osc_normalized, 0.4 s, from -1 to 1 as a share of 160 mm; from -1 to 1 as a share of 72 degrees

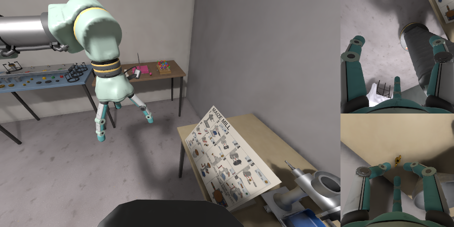R 229 -778 849, 0 0 -100, 80 60 0, 33, tips 0 -25 146, 21 13 146, -21 12 146. L 398 146 1199, 0 0 -100, 0 -100 0, 142, tips 0 82 147, 71 -41 147, -71 -41 147. Base. Camera 109 -2 1469, 76 1 -65, 1 -100 0

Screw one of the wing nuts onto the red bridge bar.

[-0.002, 0.011, -0.238, 0.001, 0.000, 0.037, 0.53, 0.000, 0.000, 0.000, 0.000, 0.000, 0.000, 0.000, 0.000, 0.000, 0.000, 0.000, 0.000, 0.000, 0.000, 0.000, -1.00, 0.000, 0.000, 0.000, 0.000, 0.000, 0.000, 0.000, 0.000, 0.000, 0.000, 0.000, 0.000]
